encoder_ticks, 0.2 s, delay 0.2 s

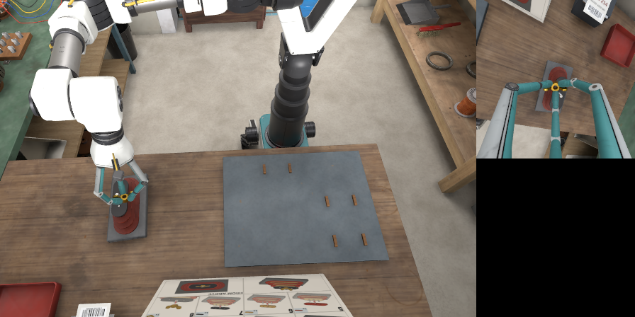R joints 87 88 -74 98 -102 86 -70, 504 -548 152, 25 -18 -95, -19 -97 13, 15, tips 0 -14 199, 11 6 199, -13 8 199. Torso joints 305. Base. Camera 800 -266 822, -49 1 -87, 8 100 -3
3033,3046,1206,3161,887,3026,1249,15,0,-14,199,11,6,199,-13,8,199,305,0,0,2048

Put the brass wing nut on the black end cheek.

3031,3016,1216,2980,973,3139,987,1,0,-2,195,-5,-3,192,4,-2,192,305,0,0,2048
